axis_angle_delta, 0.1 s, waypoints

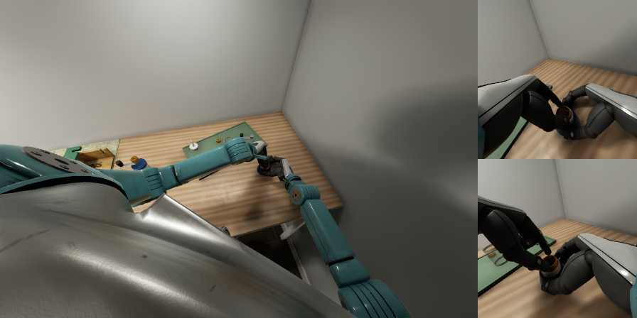R 490 127 24, 0 82 -58, 100 0 0, 49, tips 15 12 125, 22 74 126, 4 78 125. L 487 137 62, 14 -39 -91, -94 -34 0, 13, tips 15 -26 124, 16 -63 125, 7 -44 63. Base. Head 30 54. Camera 99 37 606, 51 30 -81, 51 -86 0

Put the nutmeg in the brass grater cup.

right position: 0.0 0.0 -0.1; rotation: -0.90 -0.27 0.34 0.4; gripper: 3.4; thumb: 0.1 3.1 -0.7; index: -0.1 -2.1 -0.6; middle: 0.0 -0.9 -0.2
left position: 0.0 0.0 0.0; rotation: 0.20 0.19 0.96 0.9; gripper: 1.9; thumb: 0.0 0.3 0.0; index: -0.1 -0.6 0.0; middle: 0.0 0.1 0.7
base: 0.0 0.0 -0.1
head: -0.7 0.0
